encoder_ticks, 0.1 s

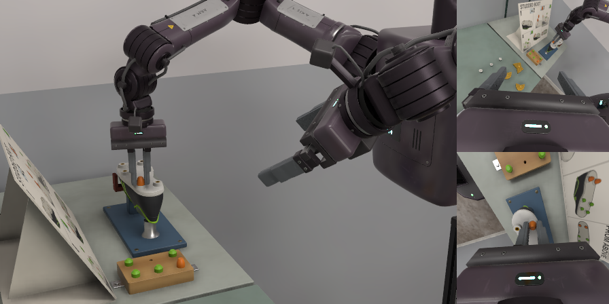R joints 126 41 -138 85 -70 28 48, 546 -325 150, 0 0 -100, 98 -17 0, 15. L joints 66 82 -30 119 -65 36 -72, 457 205 376, 36 -76 -55, -72 -60 36, 110. Torso joints 725. Base. Camera 808 945 656, -32 -89 -33, -94 34 -1
3484,2515,483,3019,1250,2363,2595,15,2794,2987,1710,3399,1307,2454,1228,110,725,0,0,2048

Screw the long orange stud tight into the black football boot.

3467,2524,509,3012,1229,2350,2714,0,2794,2986,1710,3398,1306,2454,1228,110,725,0,0,2048
